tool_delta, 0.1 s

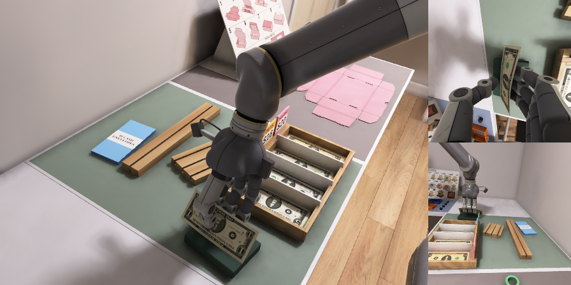R 54 526 468, -20 95 -23, 61 31 73, 18, tips 0 -15 175, 30 29 181, 0 26 179, -30 30 180. Camera 602, 6 60 79, 100 -10 0

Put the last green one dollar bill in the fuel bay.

R500500500500500500484t500506499i500490499m500489498r500490499
